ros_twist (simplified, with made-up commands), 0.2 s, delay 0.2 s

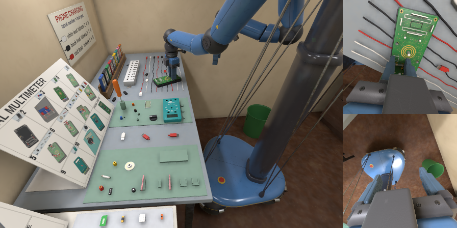R 265 -250 99, 0 -1 -100, 0 -100 1, 94. L 491 -91 33, 0 0 -100, 74 -68 0, 25. Base. Camera 153 751 509, 30 -70 -65, -93 -36 -4

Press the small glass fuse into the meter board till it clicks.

right_twist: {linear: {x: 0.000, y: 0.000, z: 0.000}, angular: {x: 0.00, y: 0.00, z: 0.00}}
right_gripper: {position: 0.094}
left_twist: {linear: {x: 0.000, y: 0.000, z: 0.014}, angular: {x: 0.00, y: 0.00, z: 0.00}}
left_gripper: {position: 0.025}
cmd_vel: {linear: {x: 0.000, y: 0.000}, angular: {z: 0.00}}
